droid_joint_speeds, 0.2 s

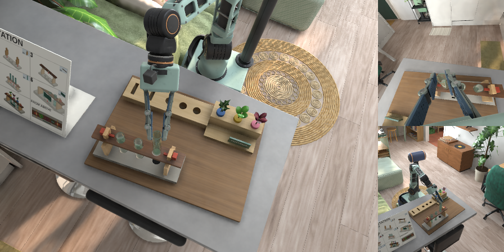R joints -24 3 -42 83 29 62 -43, 586 -46 259, 64 22 -74, 34 -94 1, 26. Torso joints 176. Base. Camera 893 77 974, -45 -6 -89, -34 94 10

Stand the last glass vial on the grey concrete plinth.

[0.00, 0.00, 0.01, 0.06, 0.01, -0.06, -0.02, 0.84, 0.000, 0.000, 0.000, 0.00]
